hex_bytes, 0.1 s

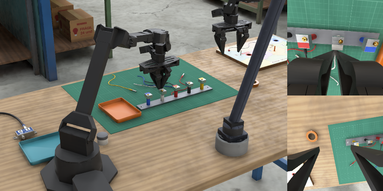R 317 657 1656, -1 100 -3, -90 -2 -43, 66. L 53 770 1577, -1 100 2, -85 0 -52, 4. Camera 818, 0 45 89, 100 1 0

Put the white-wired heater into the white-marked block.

8008008008008008000008018008008037F4806FFF
